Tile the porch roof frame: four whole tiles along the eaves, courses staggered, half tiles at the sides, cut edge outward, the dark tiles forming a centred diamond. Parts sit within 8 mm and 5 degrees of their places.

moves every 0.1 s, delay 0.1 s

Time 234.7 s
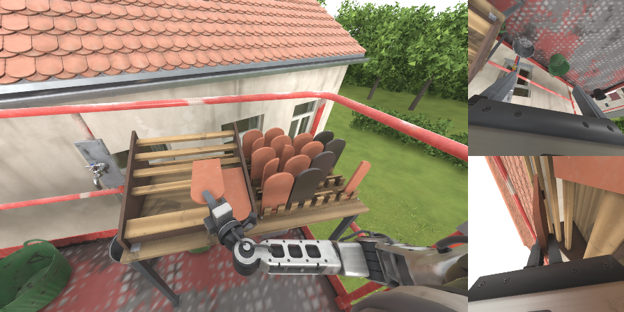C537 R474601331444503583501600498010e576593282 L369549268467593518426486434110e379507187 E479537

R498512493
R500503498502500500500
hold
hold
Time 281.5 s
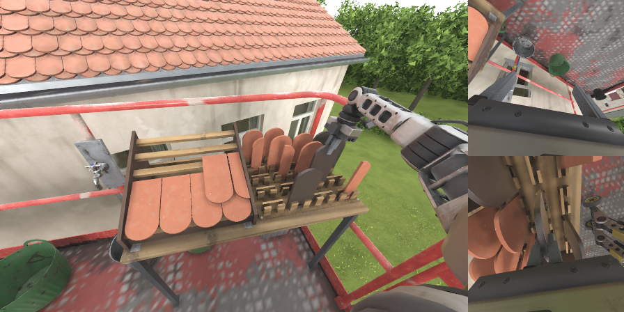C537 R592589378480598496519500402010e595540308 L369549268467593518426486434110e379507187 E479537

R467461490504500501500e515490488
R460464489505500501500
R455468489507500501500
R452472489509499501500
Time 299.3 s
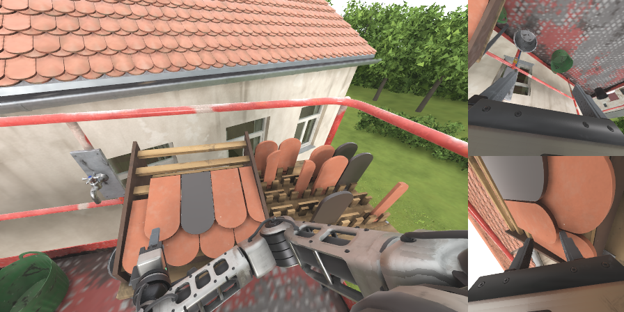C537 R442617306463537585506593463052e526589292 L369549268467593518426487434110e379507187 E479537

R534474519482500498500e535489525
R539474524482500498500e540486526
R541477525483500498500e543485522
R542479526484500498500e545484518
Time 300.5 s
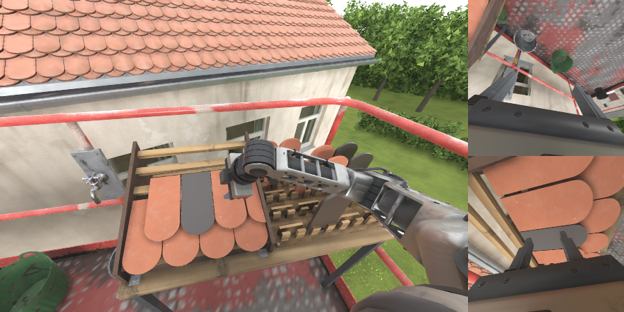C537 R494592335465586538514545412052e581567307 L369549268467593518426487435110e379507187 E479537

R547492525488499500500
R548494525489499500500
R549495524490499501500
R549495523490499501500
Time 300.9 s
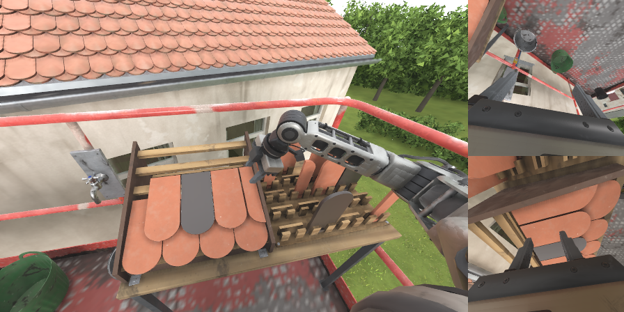C537 R514589346464591523515529406052e596557302 L369549268467593518426487435110e379507187 E479537

R550496522490498500500
R551497521491498500500
R551498520492499501500
R552498519493499501500
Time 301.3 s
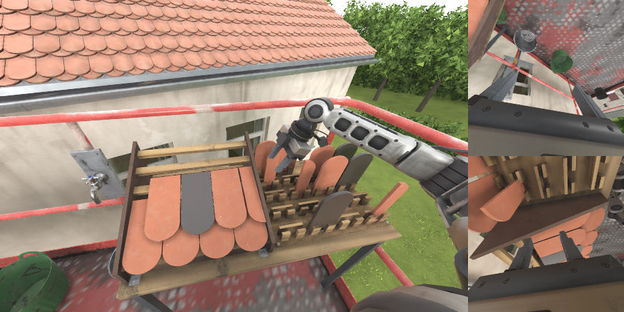C537 R533587355463592510517517403052e603551298 L369549268467593518426487434110e379507187 E479537

R552499517493499501500
R549500515494500501500
R545501512494500501500
R538503508495500500500
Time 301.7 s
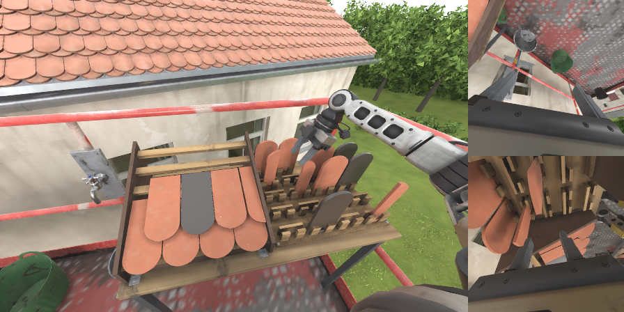C537 R558586363460592499518506402052e604548297 L369549268467593518426487435110e379507187 E479537

R528504505496500500500
R515503503
R505501501
hold
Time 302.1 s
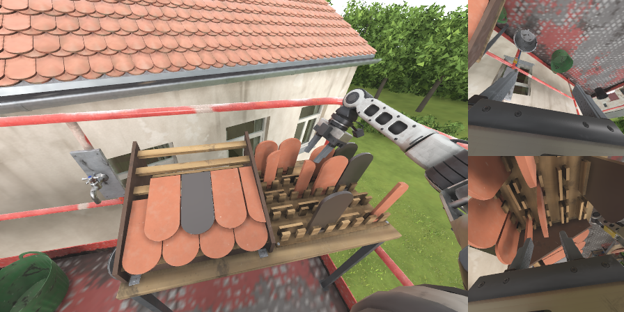C537 R570587366459591493518501402052e603548299 L369549268467593518426487435110e379507187 E479537

hold
R500519501
R500536501499500499500
R500537500
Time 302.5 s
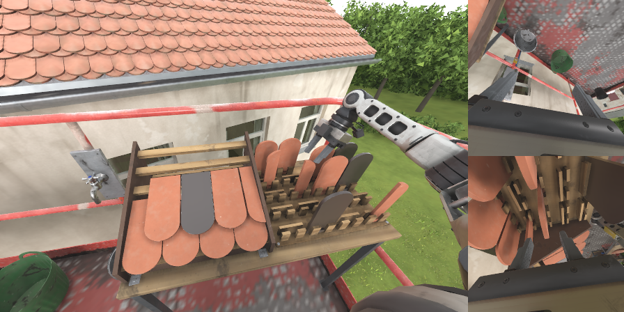C537 R570590366460591493518501402052e603549299 L369549268467593518426487434110e379507187 E479537

R500527500
R500514500500501500500
hold
R500500500
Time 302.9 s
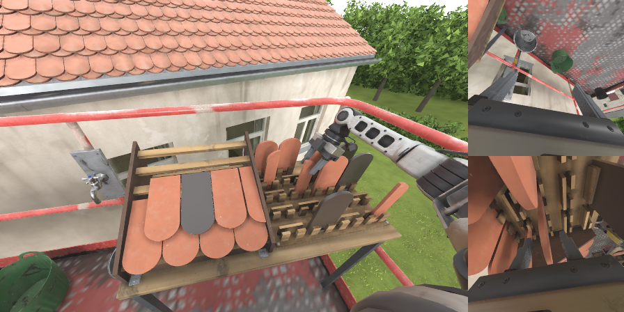C537 R570602366460591492518499402052e602553299 L369549268467593518426487434110e379507187 E479537

R500500500500500500460
R500500500500500500460
R500500500500500500460
R500500500500500500484
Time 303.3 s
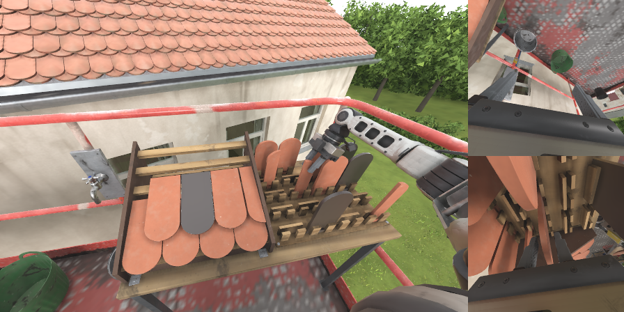C537 R570602366460591492517499402016e602553298 L369549268467593518426487434110e379507187 E479537

hold
hold
R500498500
R500489500
R500478500
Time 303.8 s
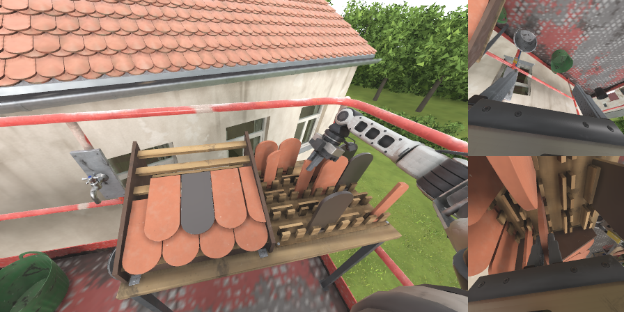C537 R570602366460591492517499402010e602553298 L369549268467593518426486435110e379507187 E479537

R500467500
R499461499501500500500
R492457496e505484499
R484457491502499500500e506485498
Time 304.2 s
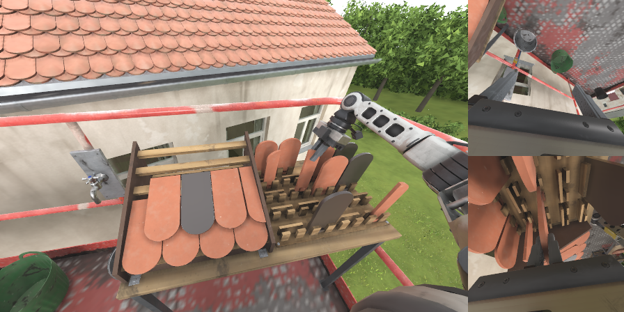C537 R570587365461592493517500402010e603549299 L369549268467593518426486434110e379507187 E479537

R476459487504499500500
R469462485506499500500
R464465484507499501500
R460469483508498501500
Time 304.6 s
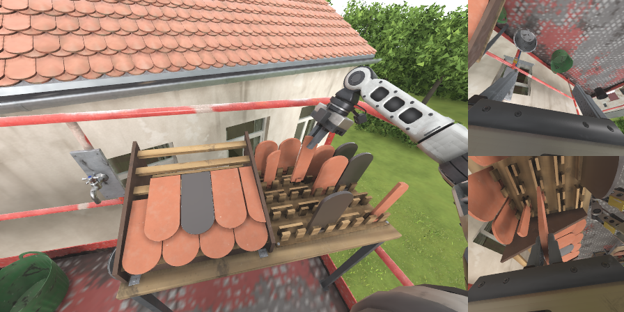C537 R559570360461592499519506402010e605544298 L369549268467593518426486434110e379507187 E479537

R456475483510498502500
R454480483511498502500
R452484483512498502500
R450487484513497503500
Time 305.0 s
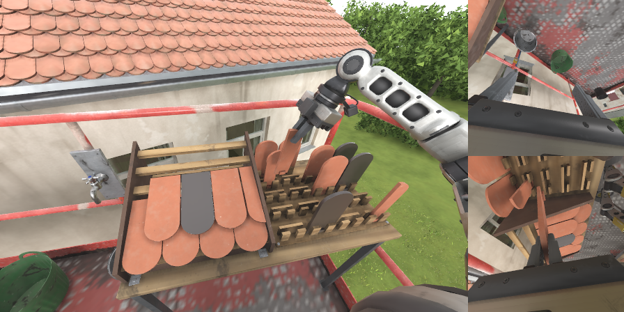C537 R540560352460591511521521405010e605543298 L369549268467593518426486434110e379507187 E479537

R449491484514497504500
R450494484514497503500
R449498484514498503500
R449501485515498504500
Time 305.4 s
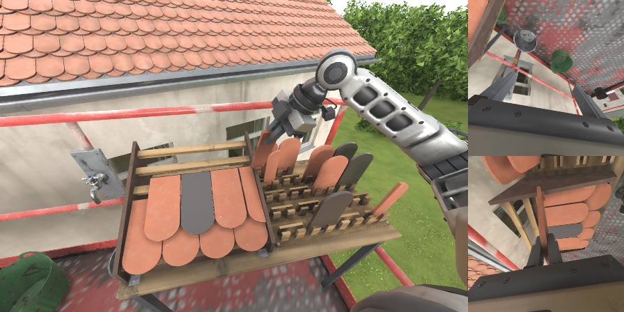C537 R518557346456585528523541412010e600546302 L369549268467593518426486434110e379507187 E479537

R449504485515498505500
R449506485515498504500
R450508485516498504500
R450509486516498505500
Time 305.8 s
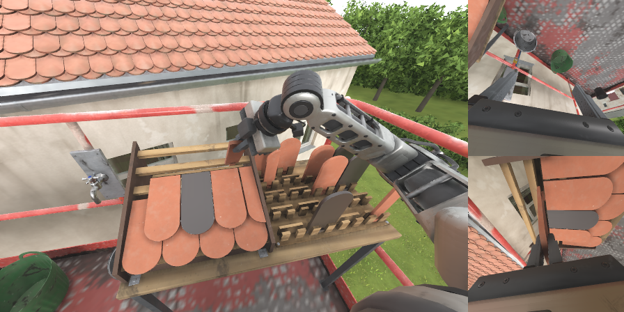C537 R496560339450574545522561424010e589552310 L369549268467593518426486434110e379507187 E479537

R451511485515498505500
R452513485515499505500
R453515485516499505500
R453516486516500504500
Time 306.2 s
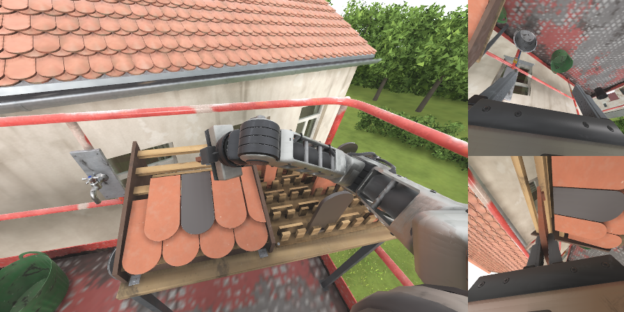C537 R477564334445560558519576439010e572562314 L369549268467593518426486434110e379507187 E479537

R454518486516500504500
R455519485515500505500
R456521485515500505500e463521489
R457522485515501505500e462518487
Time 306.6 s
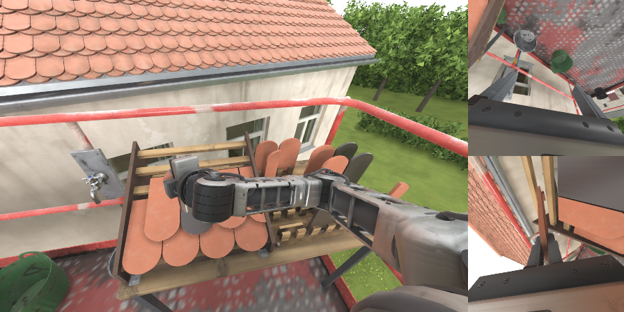C537 R455573326441539570513591460010e554572312 L369549268467593518426486434110e379507187 E479537

R458524484515502504500
R459525484515502504500
R461527484515502504500
R462528484514502504500
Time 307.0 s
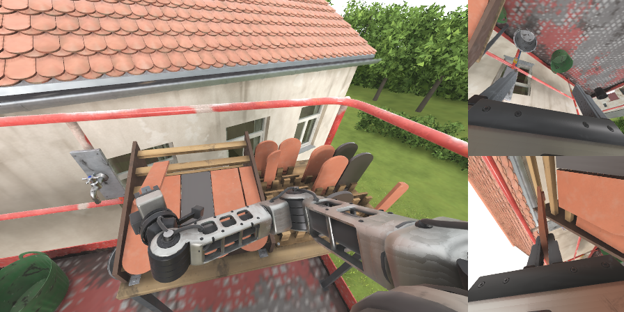C537 R437583319441519578506598481010e537580305 L369549268467593518426486434110e379507187 E479537

R466529484513503503500e464510475
R471528485511503502500e467507475
R479525488508503502500e474505477
R486520491506502501500
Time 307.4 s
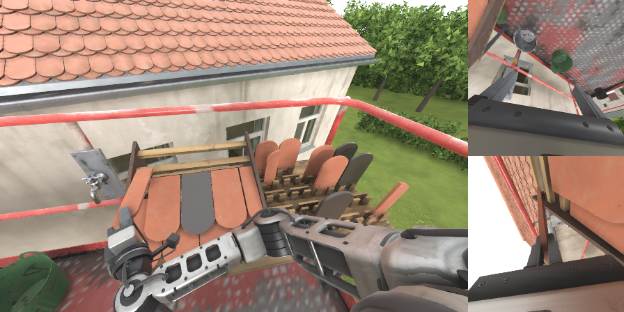C537 R423595312443502582500600498010e522585295 L369549268467593518426486434110e379507187 E479537

R493512496
R498504499501500500500
hold
hold
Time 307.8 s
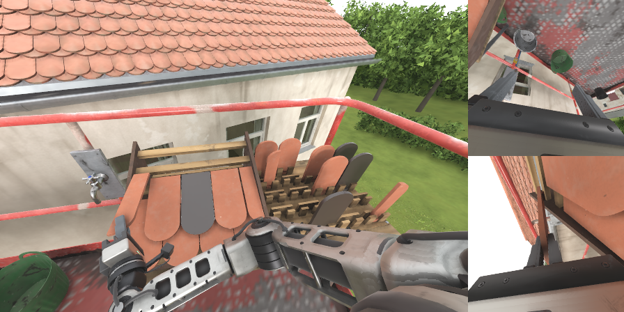C537 R420599310444499583500600501010e517586289 L369549268467593518426486434110e379507187 E479537

hold
hold
R496506503502500500500
R493513506
R494516505
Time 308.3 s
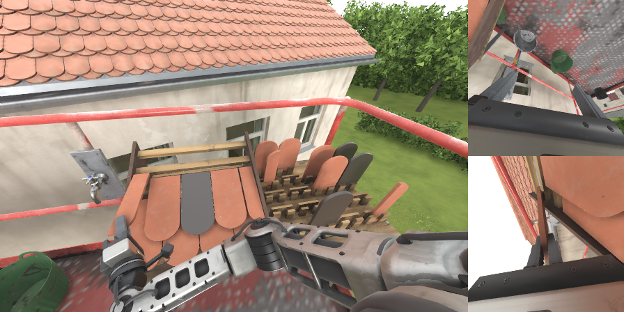C537 R419601311444498583500600502010e516586289 L369549268467593518426487434110e379507187 E479537

R498515503
R500511500
R501508498500500500540
R500505498500500500540
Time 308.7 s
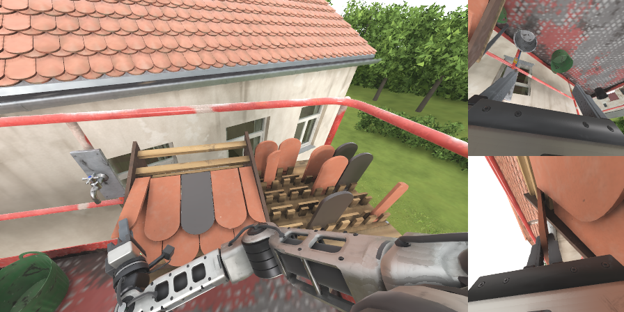C537 R418607312444498583500600502010e515587286 L369549268467593518426487434110e379507187 E479537

R500502500501501500540
R500500500501500500513
R501500500500500500500
hold
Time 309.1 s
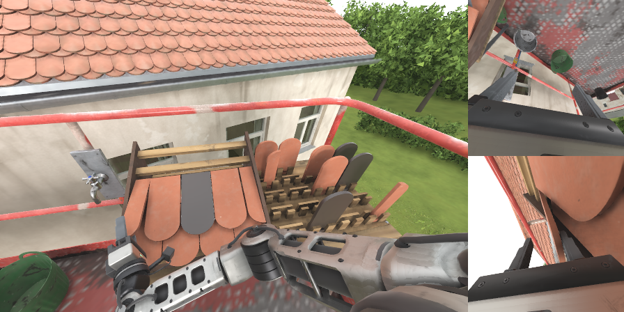C537 R418608312444498583500600503052e514587286 L369549268467593518426487434110e379507187 E479537

R500500500
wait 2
R500508499492500499500
R500515496485500498500
R502517490482499497500
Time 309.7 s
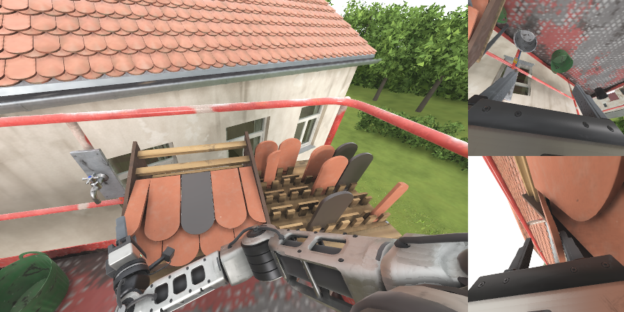C537 R418609312445502583500600498052e515588285 L369549268467593518426487434110e379507187 E479537

R503515483482499497500
R504514477481500497500
R507511476482501496500e504505496
R516499489486501495500
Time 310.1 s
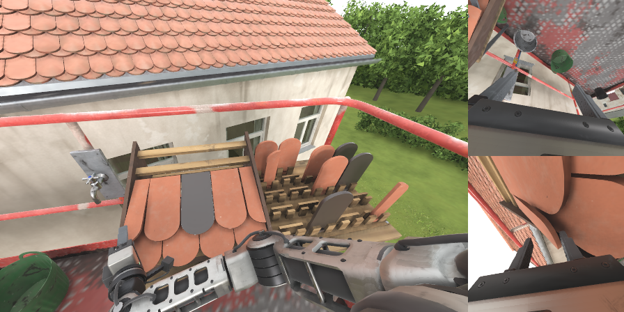C537 R419615307444523580504597475052e517591283 L369549268467593518426487434110e379507187 E479537

R526486507491502494500
R536479519493503494500
R542477524493504493500
R545478526493504493500
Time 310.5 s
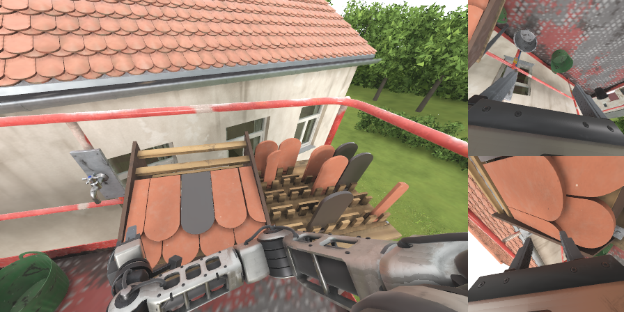C537 R429612306450543575511589456052e525591288 L369549268467593518426487435110e379507187 E479537

R546480527493504493500e532492523
R546482529493504493500
R546483529493504494500
R547485529493504494500
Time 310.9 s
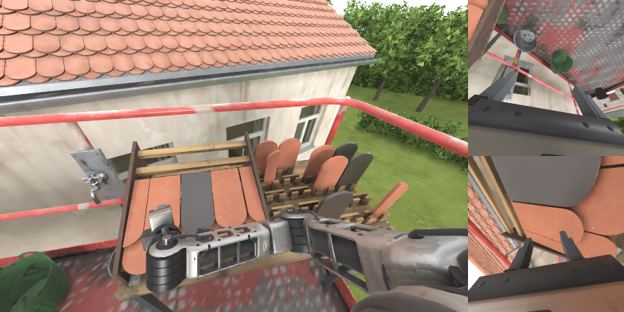C537 R449603317458556571517582446052e539588298 L369549268467593518426487435110e379507187 E479537

R548486529493504493500
R547487529493505493500
R547488529493505493500
R548489529493504493500
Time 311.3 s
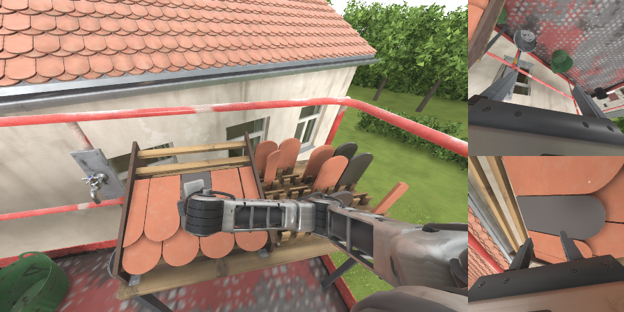C537 R469597329468567567521574436052e553584304 L369549268467593518426487435110e379507187 E479537

R548490529493504493500
R548490528493504493500
R548491528493504492500
R549492528493505492500
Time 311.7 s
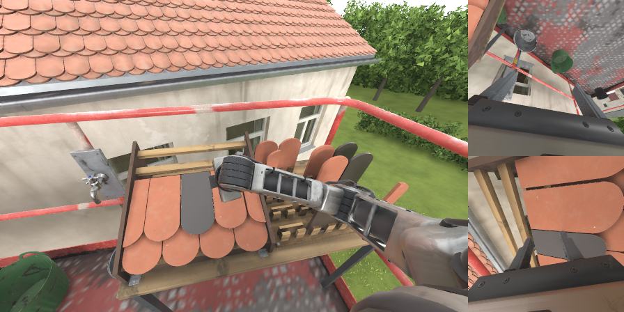C537 R490592341479577561524564427052e568576307 L369549268467593518426487435110e379507187 E479537

R549493528493505493500
R549493528493504493500
R549494528492504493500
R550495527492505492500
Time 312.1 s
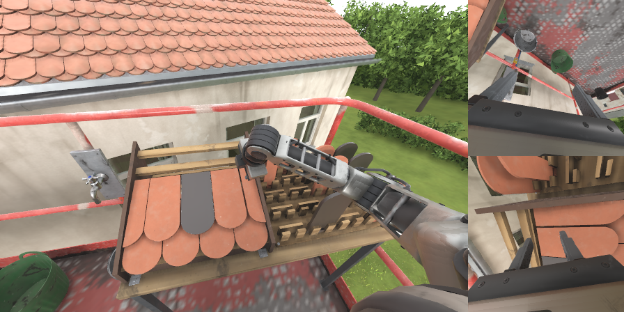C537 R511589353491584553526553419052e581568307 L369549268467593518426487435110e379507187 E479537

R550495527493505492500
R550496526493504492500
R551496525492504493500
R552497525492504493500
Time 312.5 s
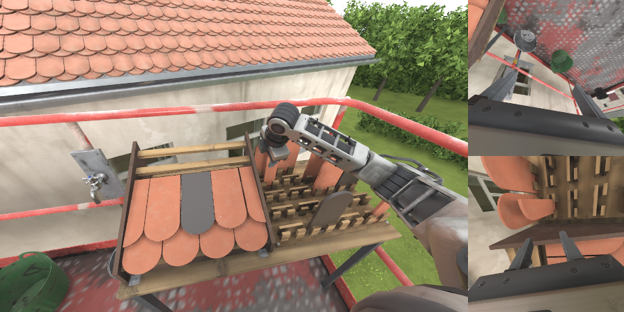C537 R532587364504590543526540412052e589561306 L369549268467593518426487435110e379507187 E479537

R552497525493504492500
R551498524493504492500
R551498523493504492500
R552498523492504492500
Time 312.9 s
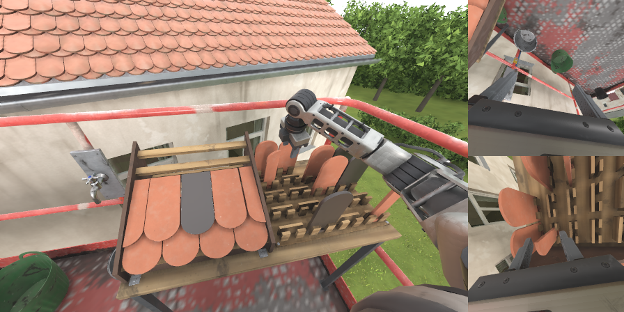C537 R554586375516594531524527407052e592555307 L369549268467593518426487434110e379507187 E479537

R553499522492504492500
R553500521493504492500
R552500520493504492500
R550500517493503492500
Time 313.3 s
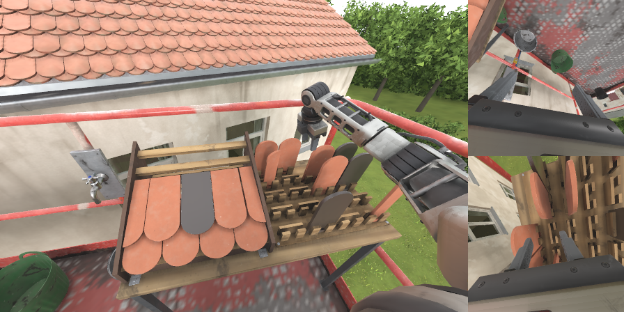C537 R577585384528594519521513403052e590550310 L369549268467593518426487435110e379507187 E479537

R545501515494502492500
R536502511496502494500
R525503508497501495500
R513502505
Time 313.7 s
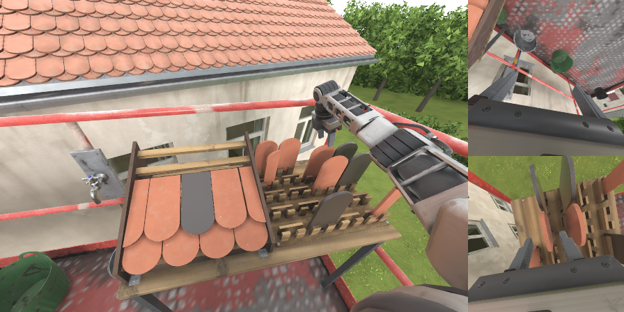C537 R596586390538592508517502402052e584545315 L369549268467593518426487434110e379507187 E479537

hold
R501500500
R500500500
R500503500
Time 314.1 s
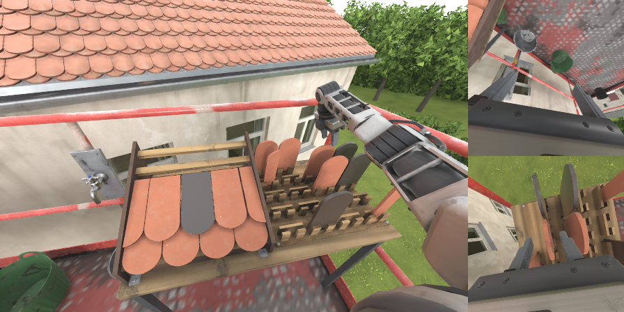C537 R600586391540591507518500402052e582544316 L369549268467593518426487434110e379507187 E479537

R500518500
R500534500
R500535500
R500527500
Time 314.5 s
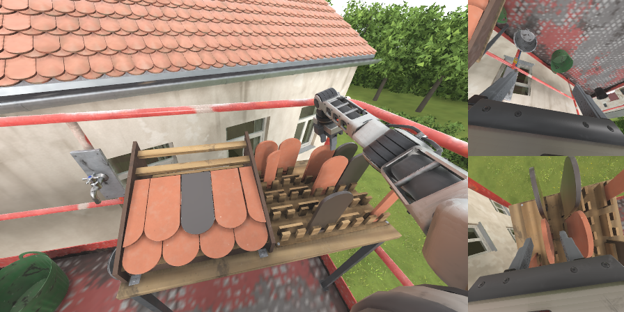C537 R600594391540591507517500402052e582547315 L369549268467593518426487434110e379507187 E479537

R500514500
hold
R500500500
R500500500500500500460
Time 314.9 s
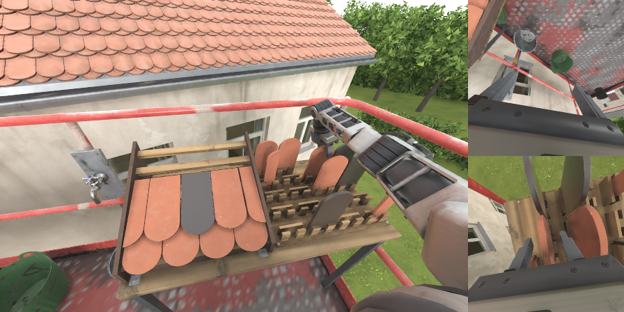C537 R600601391540591507517500402052e581550315 L369549268467593518426487434110e379507187 E479537

R500500500500500500460
R500499500500500500460
R500499500500500500480
hold
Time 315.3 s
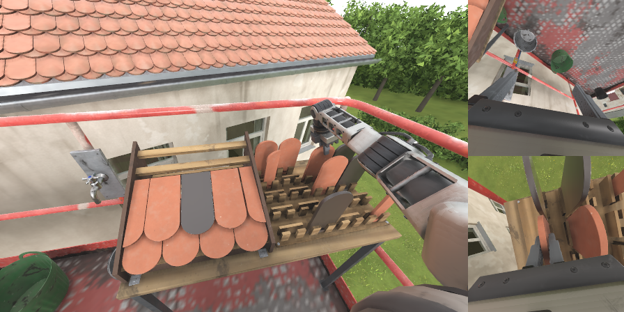C537 R600601391540591507518500402011e581550315 L369549268467593518426487434110e379507187 E479537

hold
R500498500
R500489500
R500478500
R500466500
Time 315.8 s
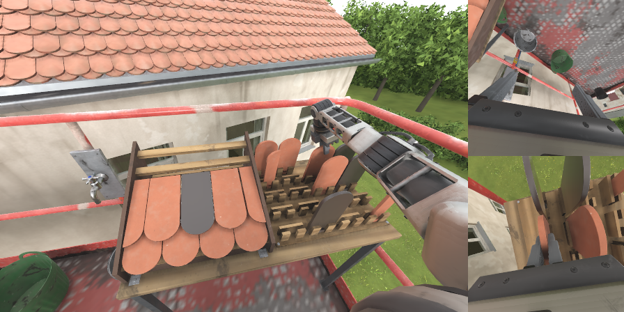C537 R600600391540591507517500402010e581550315 L369549268467593518426486435110e379507187 E479537

R498459499501500500500
R495454498505500501500
R491453495510499502500e526489488
R485452491512497504500
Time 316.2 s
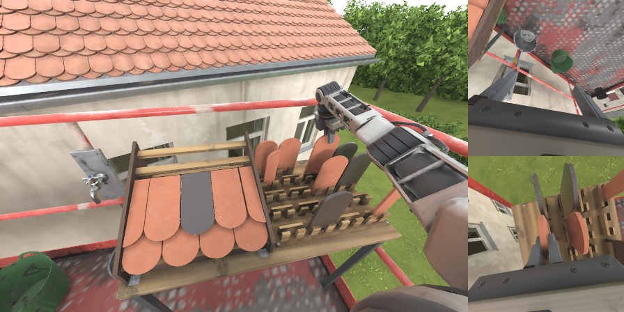C537 R599584391540591510517503402010e584545314 L369549268467593518426486434110e379507187 E479537

R479452489513496504500
R473453489514495505500
R470456488515494505500
R467461488516493506500
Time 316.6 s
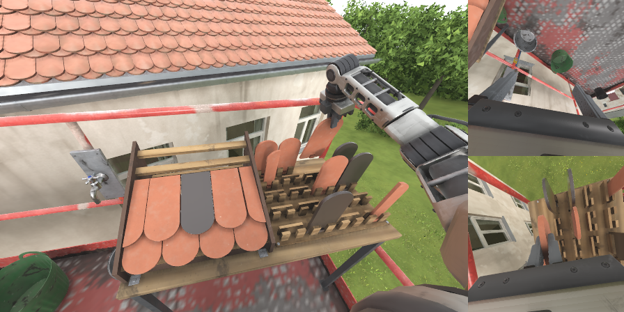C537 R591564387533590529522523405010e595541308 L369548268467593518426486434110e379507187 E479537

R464467489516492507500
R462474490516492507500
R461479490516492507500
R460485490516493508500
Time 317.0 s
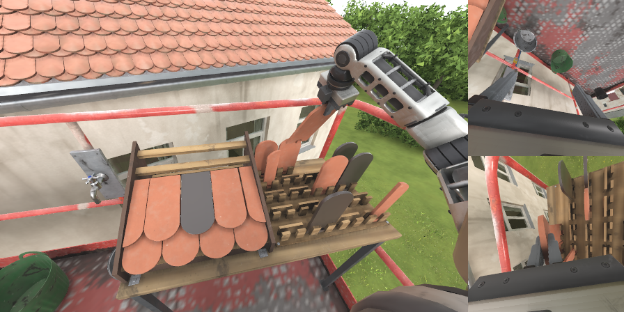C537 R578551382523584549529543414010e601541303 L369548268467593518426486434110e379507187 E479537

R460489490516493508500
R459494490516493508500
R459498489516494509500
R458504488516495509500
